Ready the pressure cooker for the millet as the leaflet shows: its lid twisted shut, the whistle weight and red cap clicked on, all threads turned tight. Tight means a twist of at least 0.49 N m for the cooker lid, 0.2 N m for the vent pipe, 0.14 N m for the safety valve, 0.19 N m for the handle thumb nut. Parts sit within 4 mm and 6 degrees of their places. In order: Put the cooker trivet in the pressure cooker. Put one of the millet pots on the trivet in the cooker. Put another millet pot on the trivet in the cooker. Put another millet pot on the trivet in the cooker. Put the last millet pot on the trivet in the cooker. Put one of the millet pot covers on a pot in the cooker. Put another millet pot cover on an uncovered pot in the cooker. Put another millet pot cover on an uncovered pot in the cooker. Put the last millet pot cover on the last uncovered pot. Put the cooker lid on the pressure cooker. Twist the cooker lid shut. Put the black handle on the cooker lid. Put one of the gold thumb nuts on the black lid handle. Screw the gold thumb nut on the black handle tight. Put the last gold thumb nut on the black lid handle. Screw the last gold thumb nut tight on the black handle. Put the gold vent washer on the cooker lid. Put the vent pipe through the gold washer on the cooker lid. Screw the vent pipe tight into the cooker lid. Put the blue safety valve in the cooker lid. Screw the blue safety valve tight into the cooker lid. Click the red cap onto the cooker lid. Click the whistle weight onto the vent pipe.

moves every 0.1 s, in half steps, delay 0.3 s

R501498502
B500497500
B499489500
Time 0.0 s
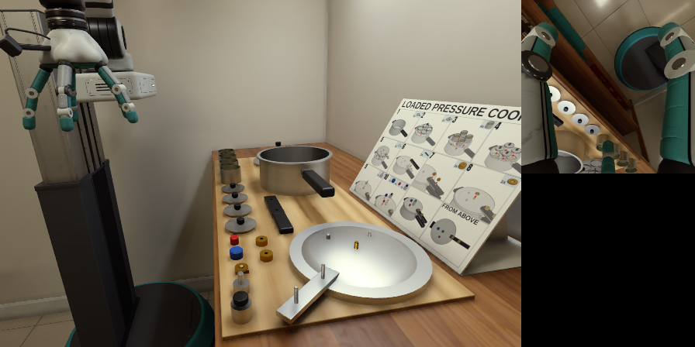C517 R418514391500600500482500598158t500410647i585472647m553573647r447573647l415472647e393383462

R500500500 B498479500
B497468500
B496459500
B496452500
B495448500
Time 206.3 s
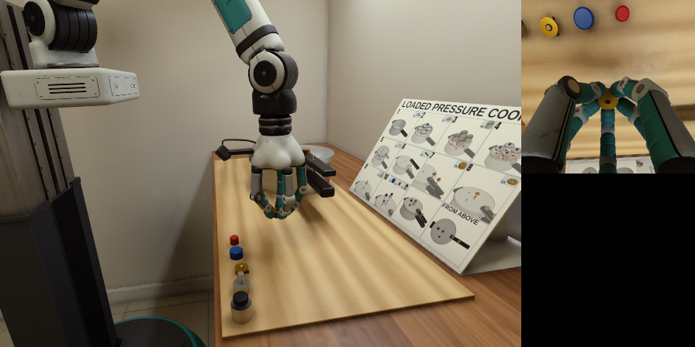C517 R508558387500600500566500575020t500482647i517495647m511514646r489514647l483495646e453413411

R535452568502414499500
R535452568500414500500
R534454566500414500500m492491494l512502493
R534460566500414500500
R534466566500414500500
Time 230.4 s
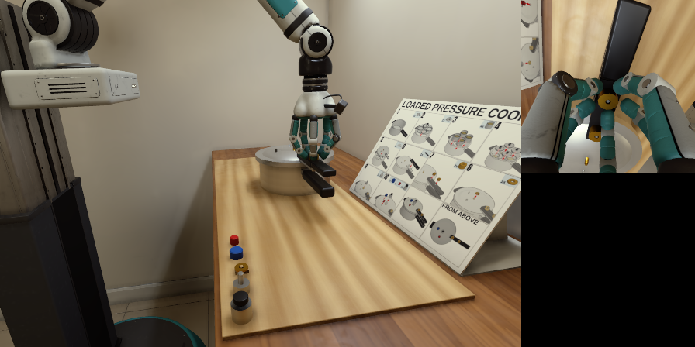C517 R532545431500600500409500541031t500476647i522493646m514519647r486519647l477492647e458412435

Rt500502499i497501499m499498499r502498499l503501499
R499498498502500499500t500504497i494502496m496495496r504494496l507502496
Rt500507496i490503494m494491494r507491494l511503494
Rt500506497i493502496m495493496r505493495l508503495
Rt500505498m495494497
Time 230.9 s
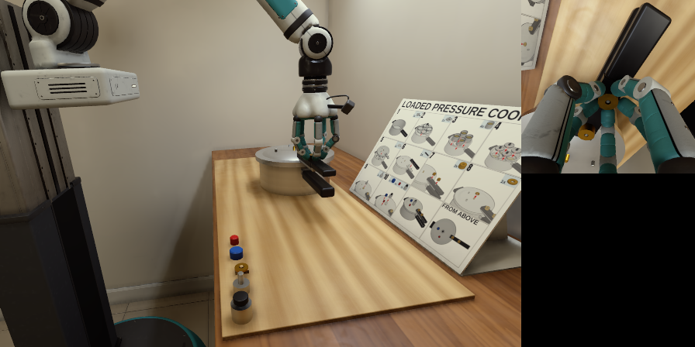C517 R532545431500600500404500529023t500481647i518494647m511516647r488515647l482494647e458412435

hold
Rl508502496
R499494498
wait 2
R499496498499544498500
R499496498499588498500
R499494498500606500500t500505497i493502496m494493495r506492495l509502495
R499496498500606500500t500507496i491503495m493491494r507490494l511502494
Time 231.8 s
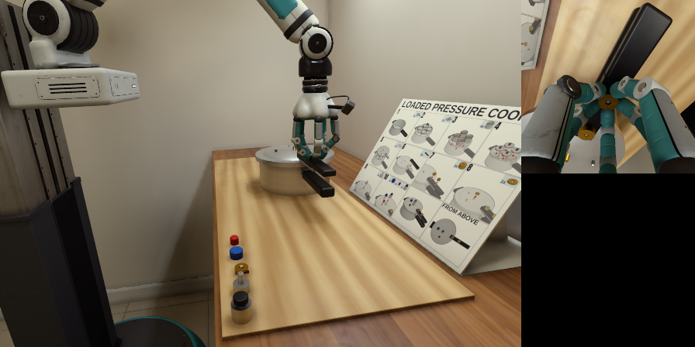C517 R532546431500600500413500549021t500482646i517494646m511515646r489515646l483495646e458412435

R499496498500606500500m492491494
R499494498500608500500
R499494498500608500500
R499494498500608500500
R499494498500606500500
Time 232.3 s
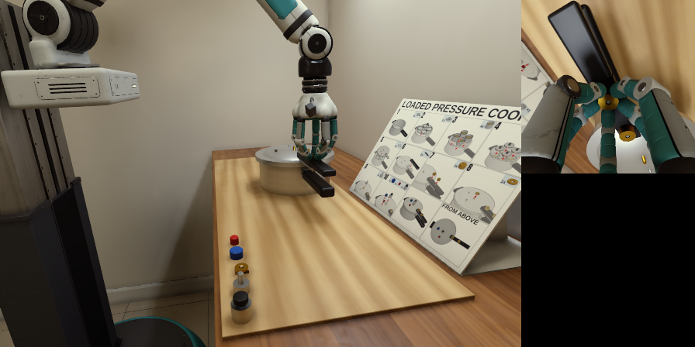C517 R532546431500600500482500598020t500482646i517494646m511515646r489515646l483495646e458412435

R499494498499606498500
R499494498499608498500
R499494498500608500500
R501494497502608499500
R500494496500608500500i491504495m491492494
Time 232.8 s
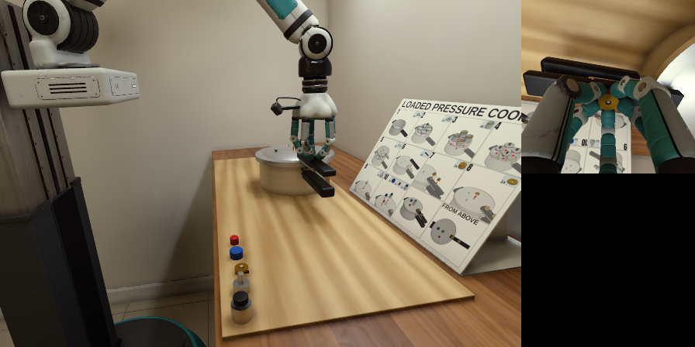C517 R532546431500600500572500569020t500482646i517494646m511514646r489515646l483495646e458412436

R498494496500606500500
R499494498499606498500
R499494498499608498500
R499494498500608500500
R498494496500608500500
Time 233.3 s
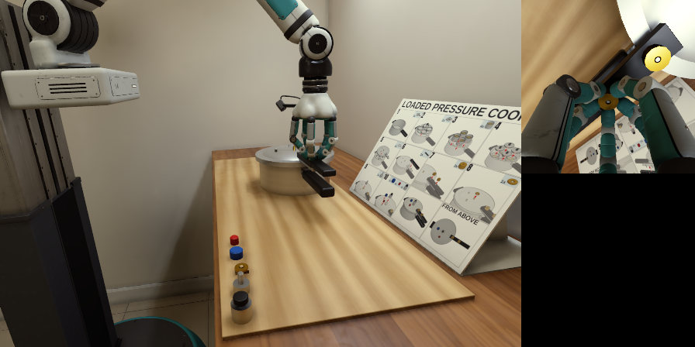C517 R532546431500600500598500478020t500482646i517494646m511514646r490514646l483494646e458412435

R498494496500608500500
R499494498499606498500
R499494498499606498500
R498494496502608499500
R498494496502608499500
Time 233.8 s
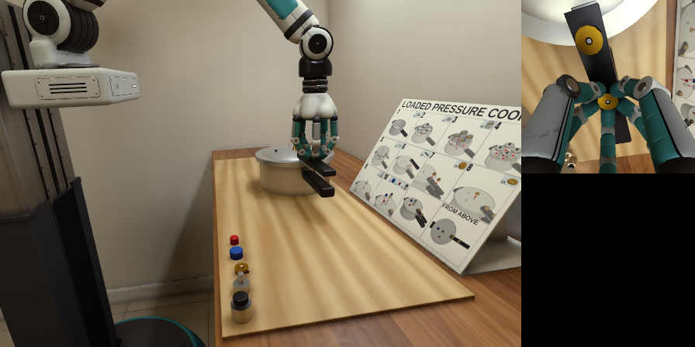C517 R532546431500600500535500406020t500482646i517494646m511514646r489514646l483494646e458412436

R499494498500608500500
R499494498500606500500
R499494498500606500500
R499494498500608500500
R499494498500608500500i492503496m492493494l511503495
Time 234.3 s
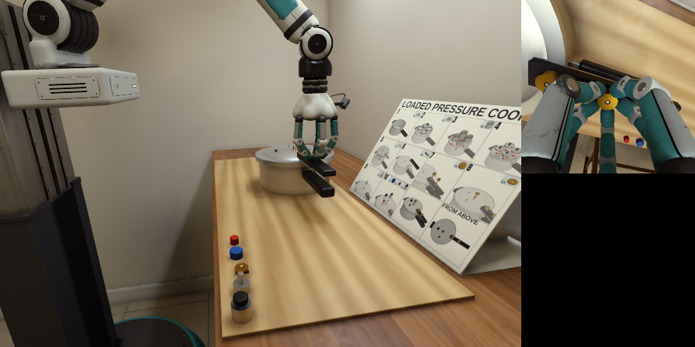C517 R532546431500600500434500425020t500482646i517494646m510514646r489514646l483494646e458412435

R499494498499578498500t500504499i496501499m496496498r503496498l505501498
R499494498499530498500t500499500i500499500m500499500r500499500l500499500
R499492498500492500500i501500500m501500500r500500499
R499492498500472500500m501500499r500500499l500500499
R497494499500446500500t500499499i501500499m501501499r500500499l500500499
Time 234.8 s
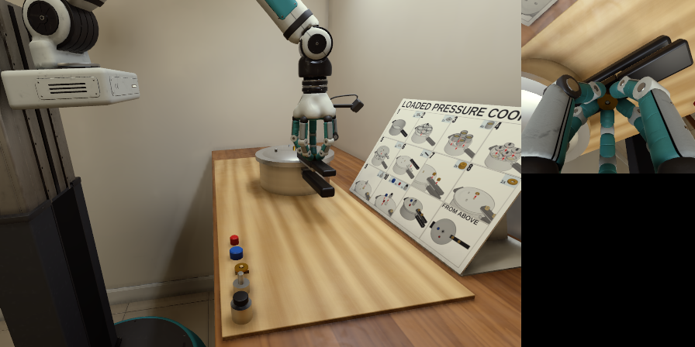C517 R532546431500600500402500479021t500481646i517494646m511515646r488515647l482494647e458412435

R497498499500416500500t500498500i502499500r500501499l499500499
R497500499500398500500t500497500i503499500m501502500r500502499l497499499
R497500499500394500500
R497498499500394500500r500501500l498500500
R497498499500394500500i502499501m501502501r499501501
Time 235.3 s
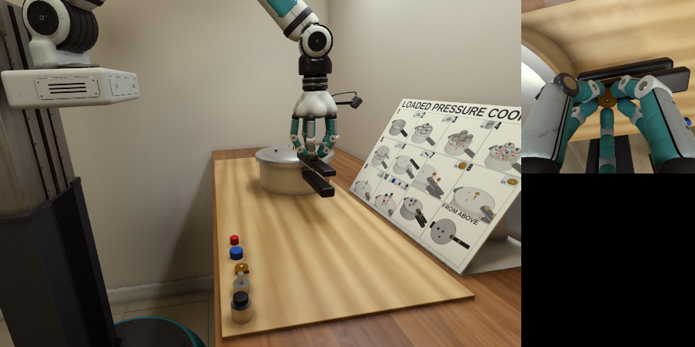C517 R532545431500600500430500429025t500479646i519494646m512516646r487516646l480493646e458412435

R497498499500394500500t500499501i502500501m501502501r499502501l499500501
R497498499500394500500i502500501
R497498499500394500500m501501500
R497498499500392500500t500499500i501500500m501501500
R497498499500392500500
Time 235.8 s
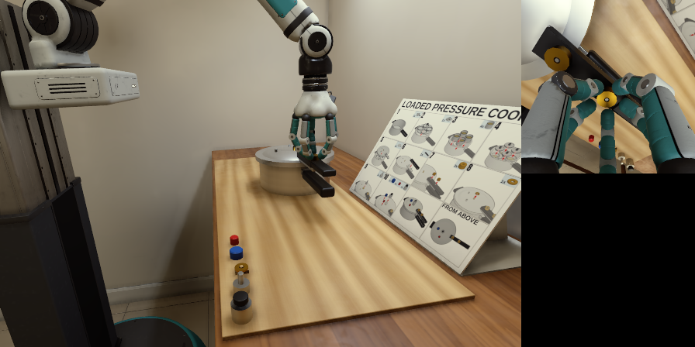C517 R532545431500600500520500402030t500477646i521493646m513518647r486519646l478493646e458412435

R497498499500394500500
R497498499500394500500
R499498498500394500500
R499498498500394500500
R497498499500394500500i501500500
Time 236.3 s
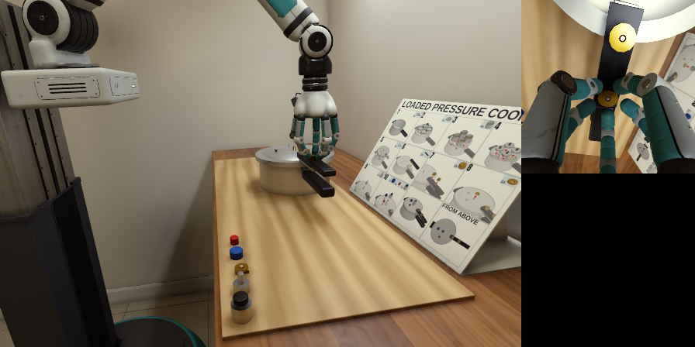C517 R532545431500600500593500462032t500476646i522493646m514519647r486519647l477492646e458412435

R497498499500392500500
R497498499499392498500
R497498499499394498500
R498498501500394500500
R500500500500394500500
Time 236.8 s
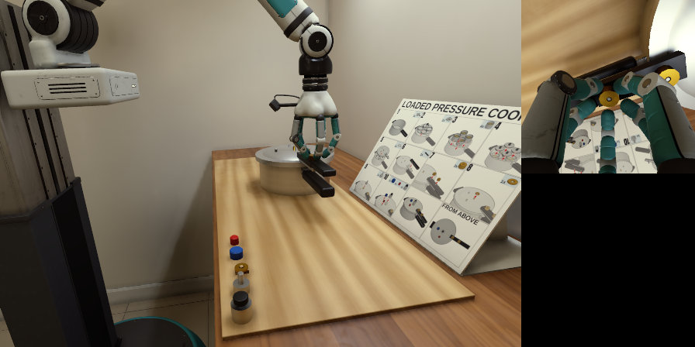C517 R532545431500600500583500556032t500476646i523493646m514519647r486519647l477492646e458411435

R499500498500412500500
R497500499500438500500
R497500499500462500500t500503500i497501500m498497500r502497500l503501500
R497500499500480500500t500505500i496501500m497496500r503496500l504502500
R497498499500490500500i495501500r503496500
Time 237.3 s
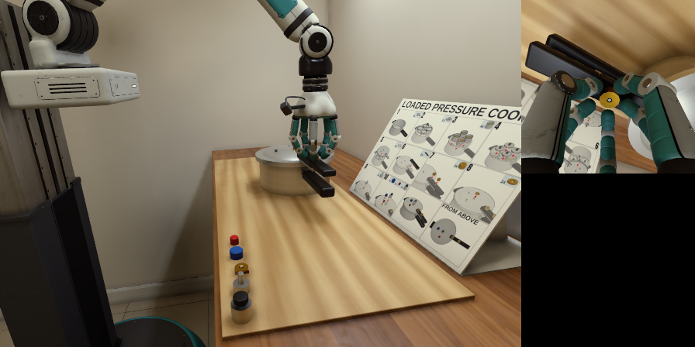C517 R532545431500600500514500599032t500476646i523493646m514519647r486519647l477492646e458412435

R497498499t500505500i495501500m497496500r503496500l504502500
Rt500501500i499500500m499498499r501499499l501500500
Rt500503498i495502497m496495496r504495496l505501497
Rt500505496i491503494m494491494r507492494l509502495
Rt500507496i489504494m493490494r508490494l510503494
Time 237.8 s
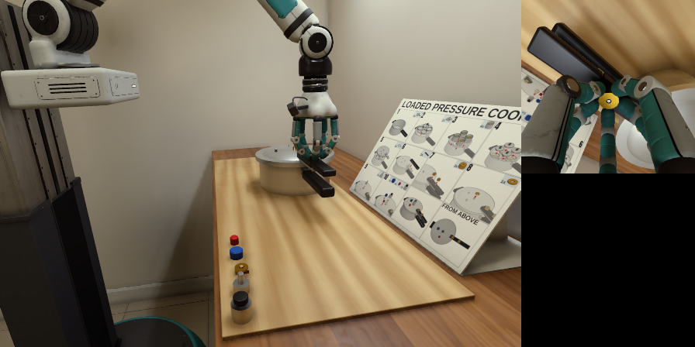C517 R532545431500600500504500600023t500482647i518494647m512516647r488516647l482494647e458412435

R499498498499510498500t500503498i494502497m496494497r505494497l505502497
R499496498499548498500
R499496498500586500500
R499498498500602500500t500504498i494503496m495494496r504493496l506502497
R499498498500604500500t500505498i492504496m493492495r505491495l507502497
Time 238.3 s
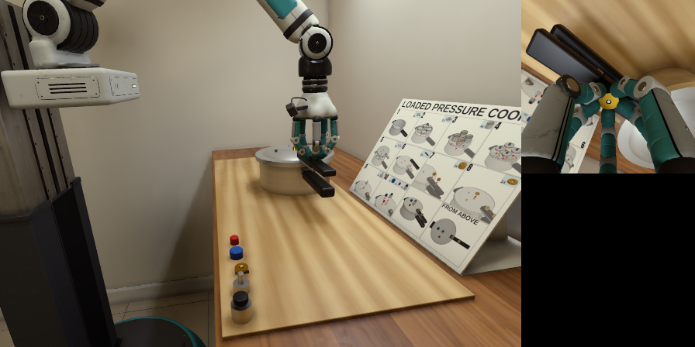C517 R532545431500600500518500598021t500482645i517494646m511515646r489515646l483495645e458412435

R499496498500606500500t500506497i490505495m492491494r505491494l508503496
R499496498500606500500
R499496498500606500500
R499496498500606500500m493492495r505492495
R499496498499606498500
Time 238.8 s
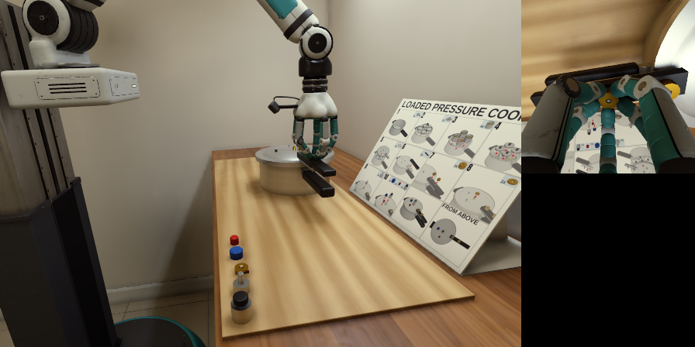C517 R532545431500600500591500542020t500482645i517493646m511514646r489514646l483494645e458412435

R499496498499606498500
R499496498502604499500
R499496498502604499500
R499496498500606500500
R499496498500606500500
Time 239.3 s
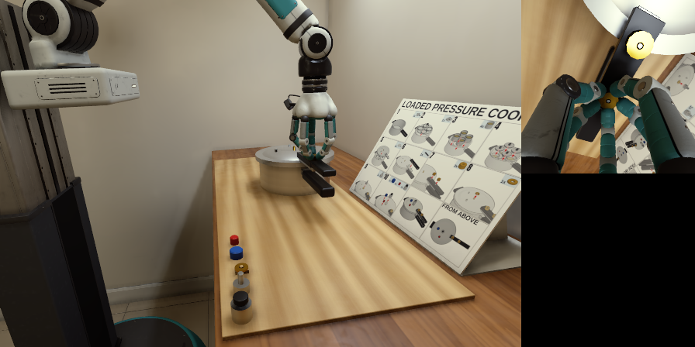C517 R532545431500600500586500449020t500482645i517493646m511514646r489514646l483494645e458412435

R499496498499606498500
R498496496499606498500
R499496498500606500500
R501496497500606500500i491507494m493493495l509502495
R500496496500606500500i493507495m492495496r503491496l508500496
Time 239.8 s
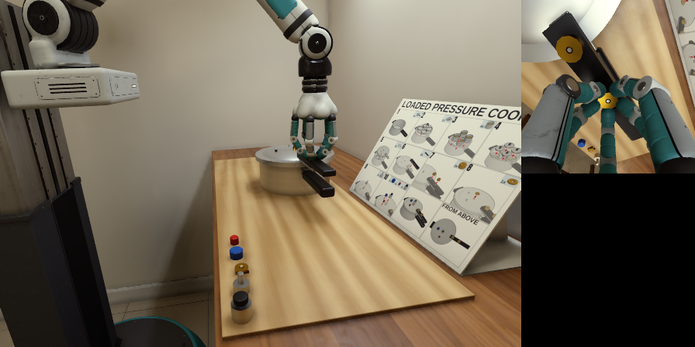C517 R532545431500600500506500400020t500482645i517493646m511514646r490515646l483495645e458412435

R496496497500606500500t500504498i497506497m492499497r500492497l508496497
R497498499500606500500t500506497i496507497m491499497r500490496l511494496
R497498499500606500500t500507497i495506497r500489496l513493495
R497502499500598500500t500505498i496502498m495498498r501493497l509499496
R497506499500558500500t500498501i500499500m502500500r501501500l500502500
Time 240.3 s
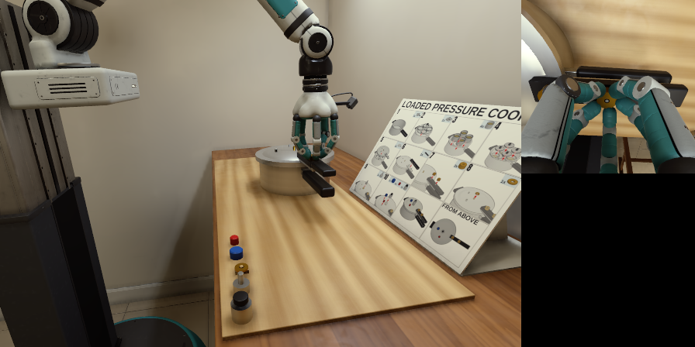C517 R532545431500600500421500438018t500482645i515496644m509512645r490515645l482496645e458412435

R499506498500514500500t500495502i501498501m504501502r500505502l496502502
R499506498500484500500t500494502i502498500m504502501l495502501
R497504499500464500500i503498500r499505501
R495504498498432501500t500497501i503499500m503502501r499505501l495500501
R495504498498408501500t500497501i503499501m503502501r499506502
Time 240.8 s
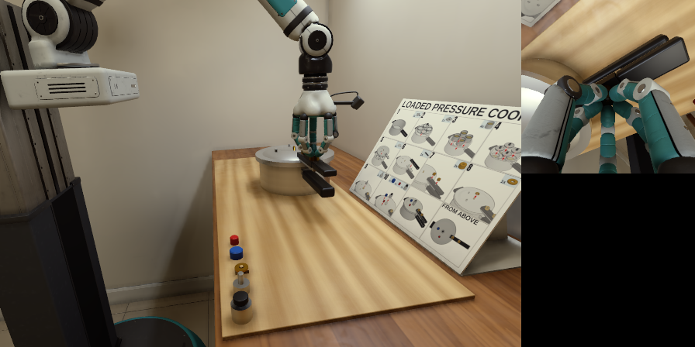C517 R532544431500600500404500471017t500481645i515495644m509513644r490513644l482497645e458412435

R495504498500420500500t500498500r498505501
R497502499502448499500t500500501i503499503m500501502r498501502l501497502
R497500499500470500500t500504500i499500502m498499501r500497501l504498501
R497500499500484500500
Rt500499500i496501500r502495500l505500500
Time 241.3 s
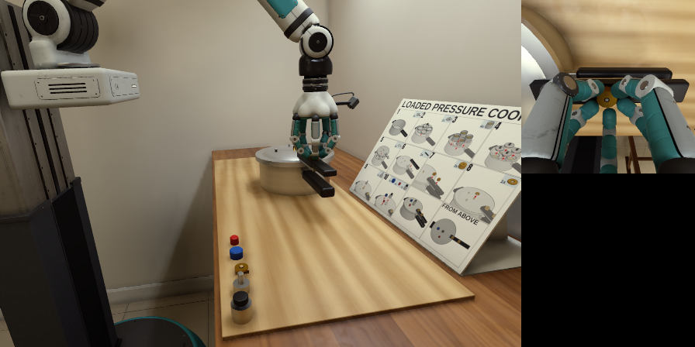C517 R532545431500600500436500423026t500478646i518494645m512515646r489518646l479496646e458412435

R497498499500498500500t500502498i497501498m498497498r502497498l505501497
Rt500506497i493502496m495493496r504494496l509502495
Rt500509496i490503494m494491494r505493494l511503493
Rt500507497i492502495m495494495r503495496l509503495
Rt500505497i493501496m496494496r502496497l508502496
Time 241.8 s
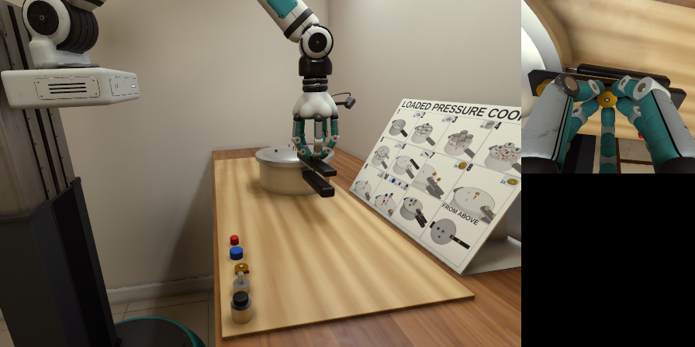C517 R532545431500600500442500419020t500481646i518495646m510513646r490514646l482495646e458412435

R499498498500508500500t500507497i491502495m494492495r504494497l510503495
R499498498500524500500i490502495r504494496l511503494
R497496499500534500500
R497496499499538498500r504493496
R499498498499538498500t500509496i489504494m492491494r503491496l513502494
R499498498500538500500t500510495i488506493m490491493r503489495l514501493
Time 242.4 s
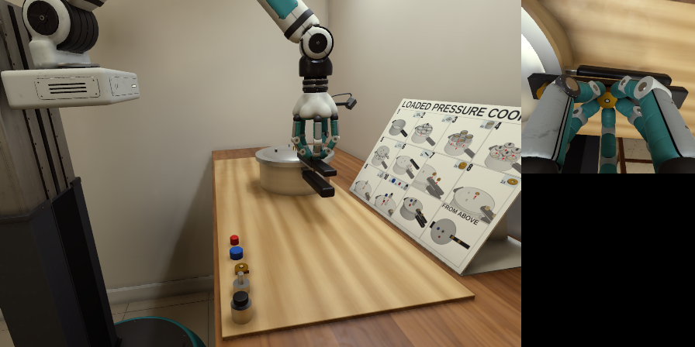C517 R532545431500600500433500426020t500481646i517494646m511513646r491515645l482496646e458412435

R499496498500530500500t500511494i487508492m488490492r504487493l517500491
R497496499500516500500i488509492m487491492l517498491
Ri489510493m487492492l518497491
Rm486493492r503487493l518496491
hold
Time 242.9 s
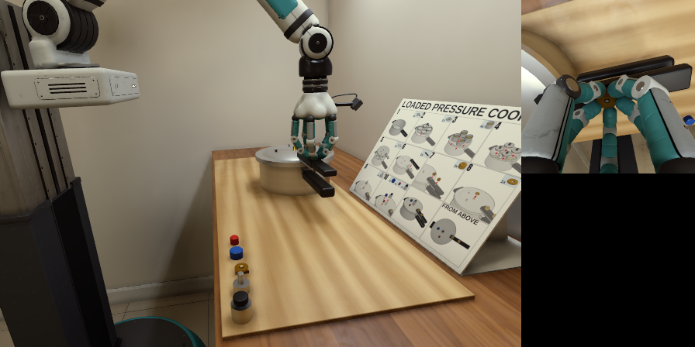C517 R532545431500600500414500449019t500482646i515492645m512511645r492515645l482499646e458412436

Ri490511492m485493492r502487493l518494491
hold
R497498499i490512492m485494492r502487494l518494491
hold
hold
R496498500
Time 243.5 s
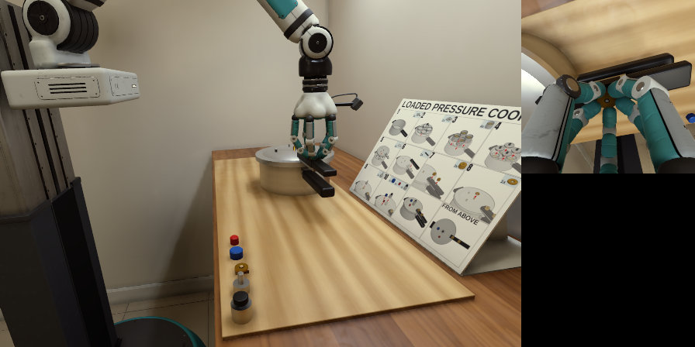C517 R532545431500600500414500449018t500482646i515493645m512511645r491514645l482497646e458412436

Rt500511494i490510494m484494492r502487494l519495491
R493500499
hold
R493500499
Rt500509495i492508494m493494495r502494497l515498492
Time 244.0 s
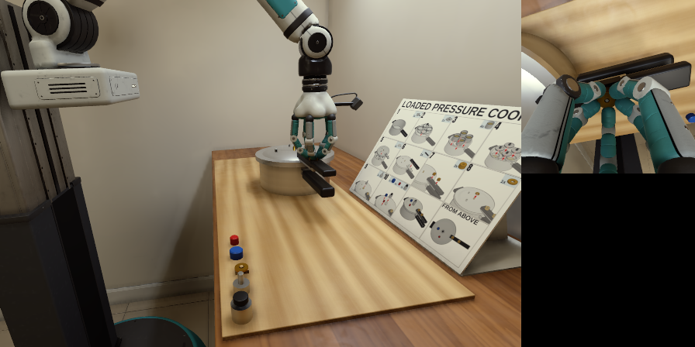C517 R532545431500600499414500449018t500482646i516495645m511512645r490514645l482495646e458412436

Rt500503499i491500495m499491496r507497497l508507495
R497506499t500504498i490501494m498490495r507496496l509508494
Rt500505498i489501494m498489494r508495495l510508494
Rt500505497i488501493m497488493r508494494l511508493
hold
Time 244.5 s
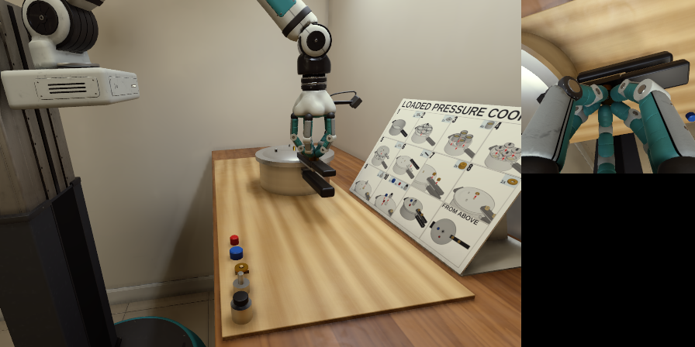C517 R531544431500600500414500450012t500486644i515498644m504513644r490509643l487491645e457411436

hold
Rt500504498i490501494m497490494r507495495l509507494
Rt500498500i497498498m502497498r503501499l502504498
Rt500492502i505496501m507505501r498508502l493501501
Rt500489503i508495502m509507503r496511503l490500502
R497506499t500488504i509494503m510508504r495512504l489500503
Rt500490504i508496503m506504503r496506503l490500503
R497490499t500497501i503499501m503502501r498502501l496500501
R497472499t500501500l500501500
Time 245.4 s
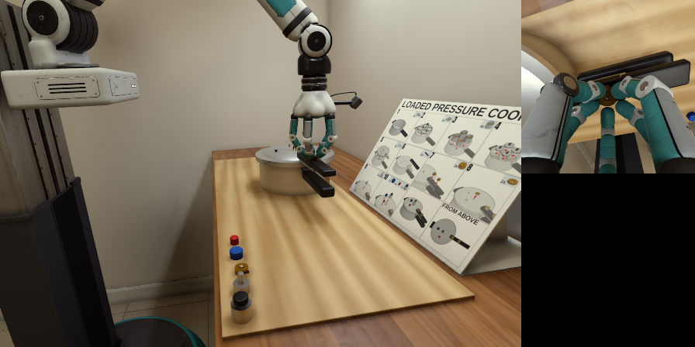C517 R531545431500600500413500450029t500477646i521493646m512518646r487518646l479492646e458412435

R497462499l502500500
R497462499i499500500
R499472498l501500500
R499486498
hold
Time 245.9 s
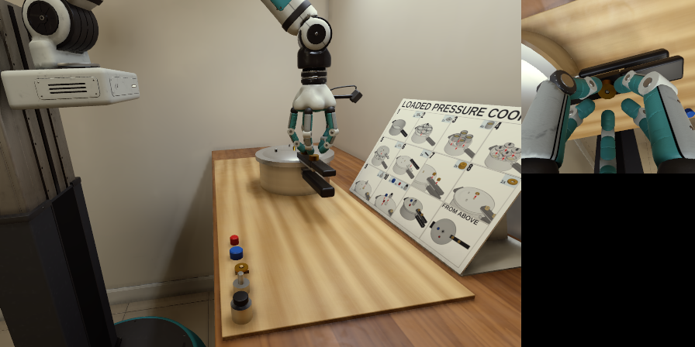C517 R531539431500600500414500450034t500475647i524492647m515520647r485520647l476492647e455408436

hold
hold
hold
R497500499
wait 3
Rt500497501i505499502m501502501r498503501l495499501
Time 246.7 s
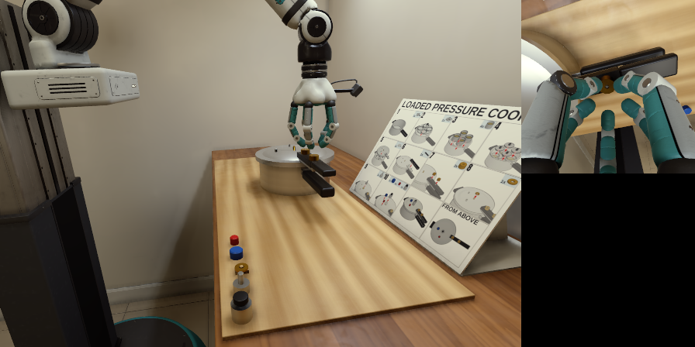C517 R531538431500600500414500450034t500475647i523492647m515520647r485520647l477492647e455407436

Rt500482505i526492506m511515505r489515505l474492506
Rt500458505i551484503m524534505r476534505l448483503
Rt500445500i569477491m533546500r468545500l422474485
Rt500455496i560480483m529540495r471540495l434478478
Rt500472494i539487483
hold
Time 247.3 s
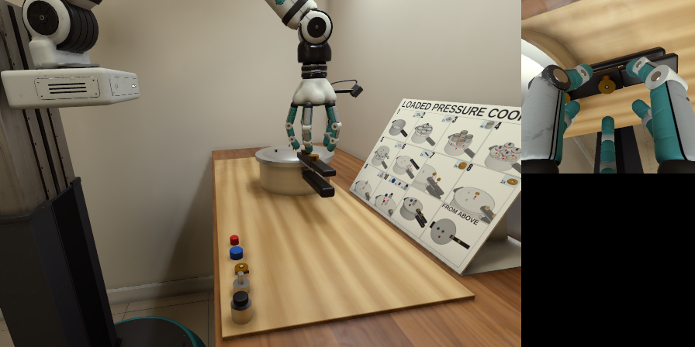C517 R531538431500600500414500450104t500438653i567478652m535548653r465548653l431478652e455407436

Rt500495498i512496491l493498494
Ri509497492
R496498497502498499500t500505500m499499500r501499500
R487500482502484499500t500512500m497496500r503496500
R476500463500466500500t500513500m495493500r505493500
